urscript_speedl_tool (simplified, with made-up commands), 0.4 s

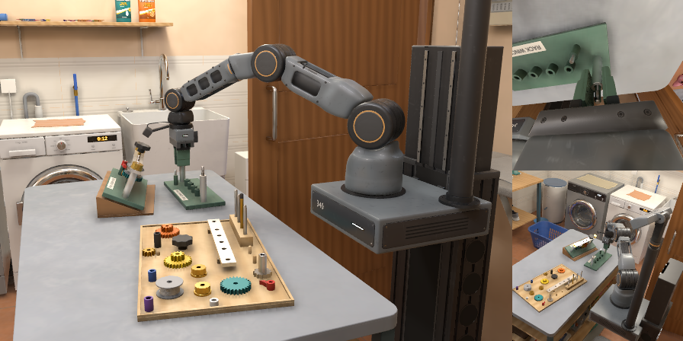R -227 360 1569, 0 100 0, -38 0 93, 17. Base. Camera 439, 0 24 97, 100 0 0

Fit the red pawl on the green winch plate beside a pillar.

speedl(in_tool([0.000, 0.000, 0.000, 0.00, 0.00, 0.00]), a=5)
rq_move(169)
set_base([0.000, 0.000, 0.000])
